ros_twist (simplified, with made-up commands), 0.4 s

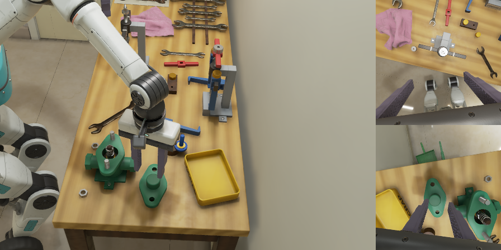R 427 -525 73, 0 0 -100, -77 64 0, 49. L 441 -4 237, 0 0 -100, 0 -100 0, 128. Base. Camera 249 -1085 863, 30 62 -73, 93 -36 7

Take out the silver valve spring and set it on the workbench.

right_twist: {linear: {x: -0.129, y: 0.126, z: 0.117}, angular: {x: 0.00, y: -0.01, z: 0.00}}
right_gripper: {position: 0.031}
left_twist: {linear: {x: 0.000, y: 0.000, z: 0.000}, angular: {x: 0.00, y: 0.00, z: 0.00}}
left_gripper: {position: 0.128}
cmd_vel: {linear: {x: 0.000, y: 0.000}, angular: {z: 0.000}}
